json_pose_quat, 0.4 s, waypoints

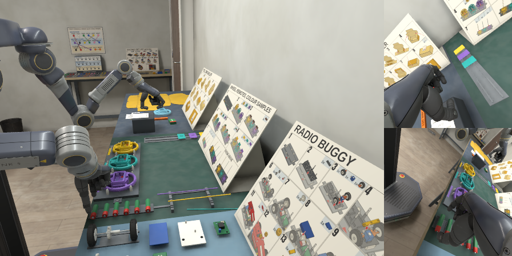R 319 -271 51, 0 0 -100, 1 100 0, 37, tips 15 11 124, 15 83 125, 6 43 74, -10 40 66, -21 39 60. L 506 332 123, 0 0 -100, -100 1 0, 24, tips 16 -20 106, 16 -74 107, 6 -44 74, -10 -40 66, -22 -39 60. Base. Camera 492 -911 473, 15 93 -34, 99 -17 -2
{"right": {"position": [0.319, -0.271, 0.051], "rotation": [0.001, -0.006, -1.000, 0.000], "gripper": 0.037, "thumb": [0.015, 0.011, 0.124], "index": [0.015, 0.083, 0.125], "middle": [0.006, 0.043, 0.074], "ring": [-0.010, 0.040, 0.066], "little": [-0.021, 0.039, 0.060]}, "left": {"position": [0.506, 0.332, 0.123], "rotation": [0.001, 0.705, -0.709, 0.001], "gripper": 0.024, "thumb": [0.016, -0.020, 0.106], "index": [0.016, -0.074, 0.107], "middle": [0.006, -0.044, 0.074], "ring": [-0.010, -0.040, 0.066], "little": [-0.022, -0.039, 0.060]}, "base": [0.000, 0.000, 0.000]}

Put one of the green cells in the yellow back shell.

{"right": {"position": [0.322, -0.271, 0.020], "rotation": [-0.002, -0.015, -1.000, 0.002], "thumb": [0.015, 0.012, 0.124], "index": [0.015, 0.082, 0.125], "middle": [0.006, 0.044, 0.074], "little": [-0.021, 0.039, 0.059]}, "left": {"rotation": [0.001, 0.705, -0.709, 0.002], "ring": [-0.010, -0.040, 0.065]}}
